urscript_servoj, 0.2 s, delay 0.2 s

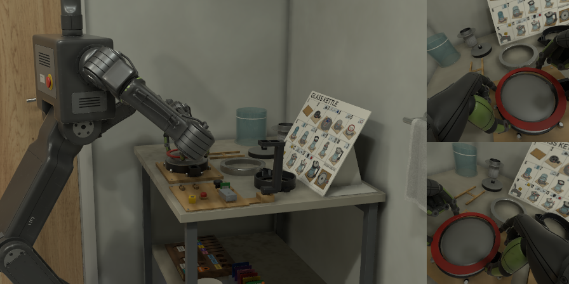R joints 42 40 -72 123 17 -71 92, 415 -45 66, 3 39 -92, 100 -7 0, 48, tips 13 4 124, 14 90 126, 6 43 71, -10 41 63, -21 40 57. L joints 7 16 -20 121 21 -79 31, 424 85 63, -3 -35 -94, -100 9 0, 46, tips 14 -6 125, 14 -89 125, 6 -44 70, -10 -41 63, -21 -39 57. Torso joints 457. Base. Camera -569 -1844 623, 49 84 -24, 86 -51 0
servoj([0.7292, 0.6905, -1.2636, 2.1540, 0.2885, -1.2349, 1.6072]) # right
rq_move(128) # right
set_thumb([0.013, 0.004, 0.124]) # right
set_index([0.014, 0.090, 0.126]) # right
set_middle([0.006, 0.043, 0.071]) # right
set_ring([-0.010, 0.041, 0.063]) # right
set_little([-0.021, 0.040, 0.057]) # right
servoj([0.1234, 0.2792, -0.3475, 2.1163, 0.3661, -1.3852, 0.5460]) # left
rq_move(134) # left
set_thumb([0.014, -0.006, 0.125]) # left
set_index([0.014, -0.089, 0.125]) # left
set_middle([0.006, -0.044, 0.070]) # left
set_ring([-0.010, -0.041, 0.063]) # left
set_little([-0.021, -0.039, 0.057]) # left
set_torso([0.457])
set_base([0.000, 0.000, 0.0000])

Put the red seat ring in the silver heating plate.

servoj([0.6817, 0.6910, -1.2689, 2.1148, 0.2372, -1.1607, 1.6220]) # right
rq_move(172) # right
set_thumb([0.016, 0.009, 0.124]) # right
set_index([0.015, 0.084, 0.126]) # right
set_ring([-0.010, 0.041, 0.062]) # right
set_little([-0.021, 0.040, 0.056]) # right
servoj([0.1093, 0.2803, -0.3715, 2.0945, 0.3255, -1.3549, 0.5367]) # left
rq_move(173) # left
set_thumb([0.015, -0.008, 0.125]) # left
set_index([0.016, -0.087, 0.125]) # left
set_middle([0.006, -0.044, 0.067]) # left
set_ring([-0.010, -0.042, 0.061]) # left
set_little([-0.021, -0.040, 0.055]) # left
set_base([0.000, 0.000, 0.0001])
